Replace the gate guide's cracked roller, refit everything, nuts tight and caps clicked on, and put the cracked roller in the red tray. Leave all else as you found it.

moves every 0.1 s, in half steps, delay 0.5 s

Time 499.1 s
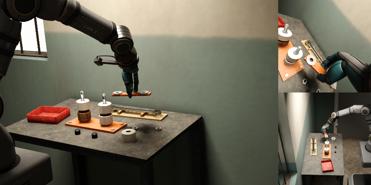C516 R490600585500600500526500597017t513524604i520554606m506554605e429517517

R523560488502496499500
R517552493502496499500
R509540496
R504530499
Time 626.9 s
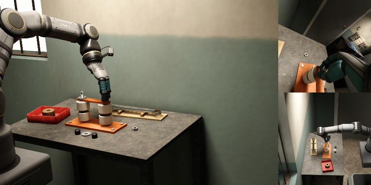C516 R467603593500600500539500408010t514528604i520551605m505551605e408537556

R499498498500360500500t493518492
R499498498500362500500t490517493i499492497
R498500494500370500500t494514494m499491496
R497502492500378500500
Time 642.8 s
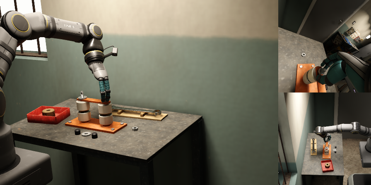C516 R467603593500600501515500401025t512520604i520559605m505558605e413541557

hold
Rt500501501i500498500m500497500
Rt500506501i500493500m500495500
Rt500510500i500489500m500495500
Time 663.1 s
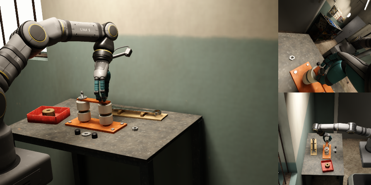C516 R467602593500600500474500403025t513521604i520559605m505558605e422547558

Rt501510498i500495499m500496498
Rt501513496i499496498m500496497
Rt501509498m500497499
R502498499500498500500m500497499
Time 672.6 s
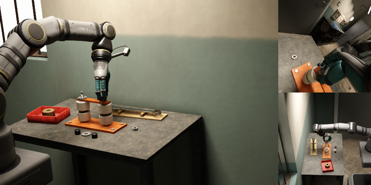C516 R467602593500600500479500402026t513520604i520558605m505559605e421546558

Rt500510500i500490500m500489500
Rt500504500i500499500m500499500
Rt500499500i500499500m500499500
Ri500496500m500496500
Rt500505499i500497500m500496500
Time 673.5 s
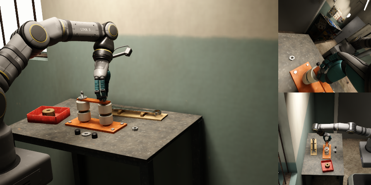C516 R467602593500600500475500403017t513523605i520553605m506553605e422547558

R500498500500394500500t500511497i499496499m500495498
R499498498500370500500t499509497i499497499m500496498
R499498498499360498500t499511497i499496499m500495498
R500498497500358500500t499512496i499495499m500494498
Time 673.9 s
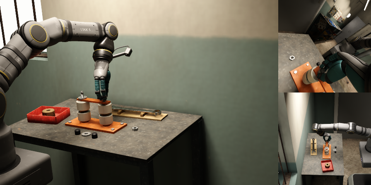C516 R467602593500600500475500403011t513526604i520550604m505551604e422547558

R502498499499356498500t500513496
R502498499499358498500
R502498499499358498500t499514496
R500500497500358500500
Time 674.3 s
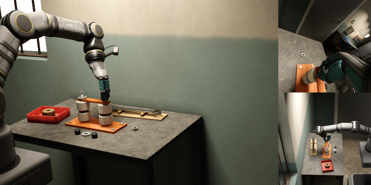C516 R467602593500600501530501405011t514527604i520550604m505551604e413539556

R500500497500360500500
R500500497500364500500
R500500497500374500500
R502500499500394500500
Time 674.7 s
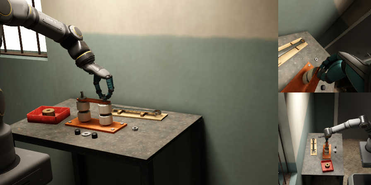C516 R467602593500600500590500455011t513527604i520549605m505550605e404524543

R503500498502412499500
R504500499502424499500
R506500498500426500500
R506500498500426500500
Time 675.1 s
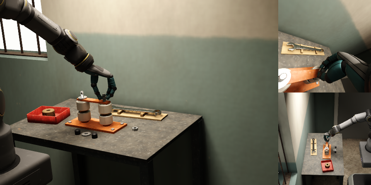C516 R466602593499600499595501532010t513527604i520550605m505551605e405515528

R504500499500424500500
R504500499501422502500
R506500501501406502500t499512496i499494498m500493497
R504500502502386503500
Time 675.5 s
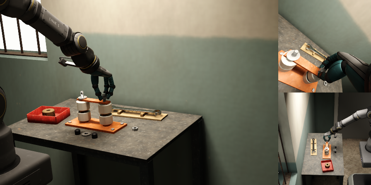C516 R466602593500600499566501575010t513528604i520550605m505552605e411512519

R504500502502368503500
R504500502502360503500
R504500502502358503500
R503500500501358502500
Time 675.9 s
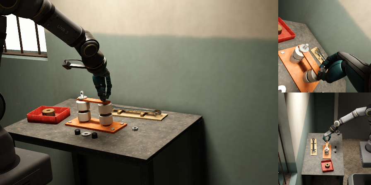C516 R466602592501600498529502596010t513528604i520551605m505552605e418513516

R503500500500360503500
R503500500498360501500t499514495i499497499
R503500500498360501500
R503500500498358501500
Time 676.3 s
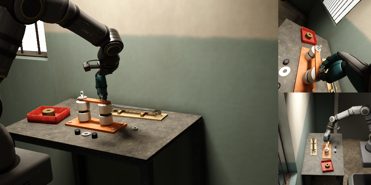C516 R466602593501600499458501591010t513527604i520549605m506551605e432519517

R501502502498358501500
R501502502498362501500
R500500500498396501500
R500500500498440501500
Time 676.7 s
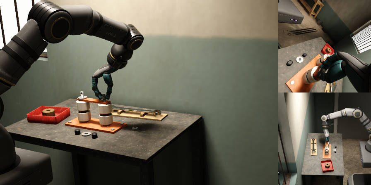C516 R467601592501600500406501533011t513527604i520550605m506551605e445532526

R500500500498476501500
hold
hold
hold
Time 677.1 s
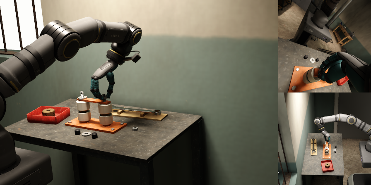C516 R467602593501600501410501456010t512528604i520550605m506552605e447546540

Rt500508498i500497499m500496498
Rt500501500i500499500m500499500
Rt500499500i500501500m500501500
Rt500499500i500502500m500502500
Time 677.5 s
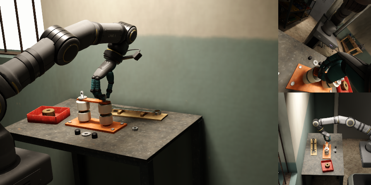C516 R467602593500600500419500441010t512528604i520550605m506552605e445550545

R500500500t500498500i500503500m500502500
Rt500498500i500503500m500503500
Rt500495500i500506500m500505500
Rt501496500
hold
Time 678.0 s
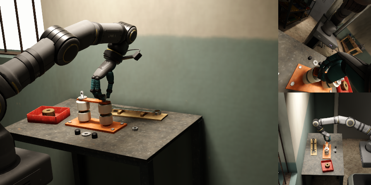C516 R467602593500600500419500441013t512526604i520551605m506553605e445550545

Rt501498500
hold
R500498500i500501500
R500498500500516500500
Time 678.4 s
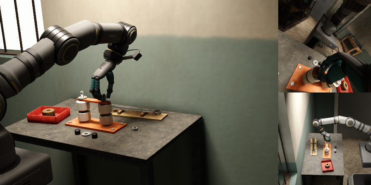C516 R467602593500600500419500441019t512524604i520554605m506556605e445550545

R500498500500556500500
R502498499502598499500
R502498499500626500500
R500498497501636502500
R499498498501638502500
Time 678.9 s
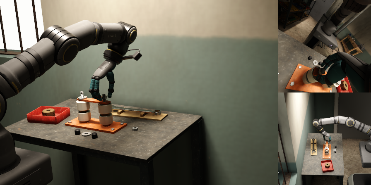C516 R467602593500600500419500441026t513520604i520558605m506559605e445550545

R499498498501640502500
R502498499500640500500
R502498499500640500500
R502498499500640500500
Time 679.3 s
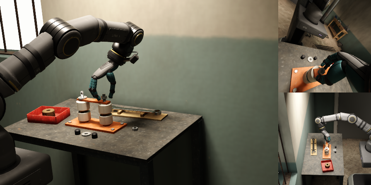C516 R467602593501600500401501489026t513520604i520559605m506559605e448544538

R502500499503638500500
R503500498502638499500
R502500499502632499500
R502500499502616499500
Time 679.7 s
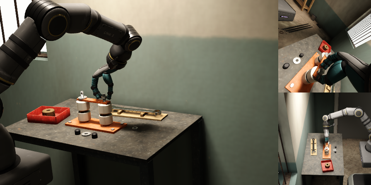C516 R467601593500600499422501563026t513520604i520559605m506559605e444529523

R500498500502600499500
R500498500500588500500
R500498503500582500500
R500498503503576500500
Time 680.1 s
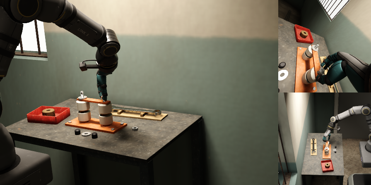C516 R467601593500600499489501599026t513520604i520559605m506559605e430517516

R501498504503574500500
R501498502503578500500
R501498502500592500500
R504498502499608498500
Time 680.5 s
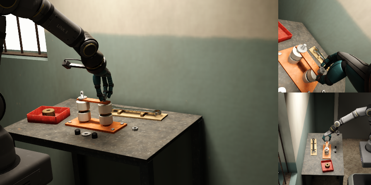C516 R467602592500600499546501589026t513520604i520559605m506559605e418513516

R504498502500622497500
R504498502499632496500
R503498500500638497500
R500500500499640498500
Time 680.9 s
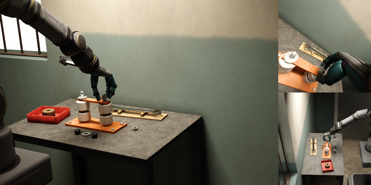C516 R466602592498600500578501562026t513520604i520559605m506559605e410512519

R500500500500640500500
R498502501498634501500
R500502500498598501500
R497502500498554501500
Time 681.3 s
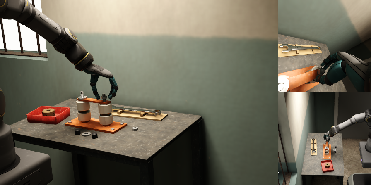C516 R467601593499600500600501499026t513520604i520559605m506559605e406515529

R499500498
hold
hold
Rt500502500i500499500m500498500
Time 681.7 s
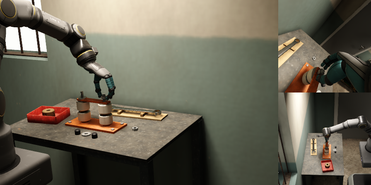C516 R467601593500600500570500428026t513520604i520559605m506559605e406526545

Rt500508500i500493500m500492500
Rt500507500m500494500
Rt500505499i500499500m499498499
Rt500501500i500499500m500499500
Rt500499500i500496500m500495500
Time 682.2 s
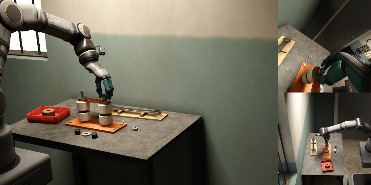C516 R467601593500600500559500419026t513520604i520559605m506558605e408530550

Ri500496500m500496500
Ri500496500m500496500
Rt501504499i499500500m500499499
Rt501510497i499498499m500498498
